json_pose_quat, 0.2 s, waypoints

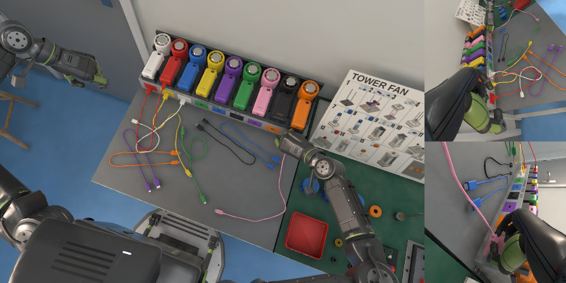R 561 -285 32, 68 0 -73, -4 100 -3, 5, tips 18 33 106, 18 60 108, 7 46 63, -10 43 56, -22 42 51. L 431 336 223, 0 -1 -100, -28 96 -1, 26, tips 16 -19 106, 16 -75 107, 6 -44 74, -10 -40 66, -21 -39 59. Base. Camera 167 -133 951, 30 10 -95, 35 -94 1
{"right": {"position": [0.561, -0.285, 0.032], "rotation": [0.365, -0.024, 0.931, -0.007], "gripper": 0.005, "thumb": [0.018, 0.033, 0.106], "index": [0.018, 0.060, 0.108], "middle": [0.007, 0.046, 0.063], "ring": [-0.010, 0.043, 0.056], "little": [-0.022, 0.042, 0.051]}, "left": {"position": [0.431, 0.336, 0.223], "rotation": [0.002, -0.139, 0.990, -0.004], "gripper": 0.026, "thumb": [0.016, -0.019, 0.106], "index": [0.016, -0.075, 0.107], "middle": [0.006, -0.044, 0.074], "ring": [-0.010, -0.040, 0.066], "little": [-0.021, -0.039, 0.059]}, "base": [0.000, 0.000, 0.000]}

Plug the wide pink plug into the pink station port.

{"right": {"position": [0.562, -0.284, 0.030], "rotation": [0.366, -0.010, 0.930, 0.027], "gripper": 0.000, "thumb": [0.018, 0.051, 0.096], "index": [0.022, 0.044, 0.098], "little": [-0.021, 0.041, 0.052]}, "left": {"position": [0.431, 0.336, 0.222], "rotation": [0.001, -0.139, 0.990, -0.004], "ring": [-0.010, -0.040, 0.065], "little": [-0.022, -0.039, 0.059]}}
